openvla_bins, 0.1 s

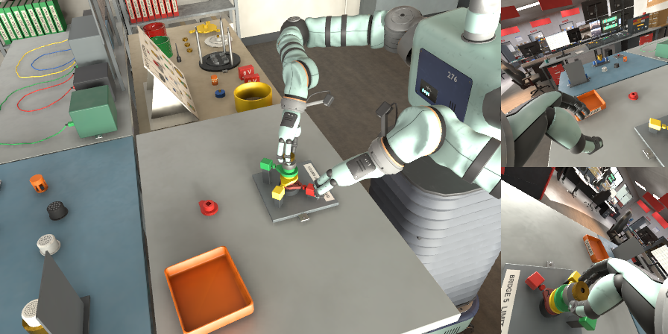R 101 -31 988, 8 75 66, -47 61 -64, 33, tips 12 17 104, 20 62 105, 5 63 105. L 156 36 730, -14 40 90, 90 -34 29, 42, tips 13 -12 104, 20 -66 105, 5 -66 105. Base. Camera 754, -7 -76 -65

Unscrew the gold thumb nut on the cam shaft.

128 128 128 132 161 157 105 128 128 128 128 128 128 128 128 128 128 128 128 128 128 128 133 128 128 128 128 128 128 128 128 128 128 128 128
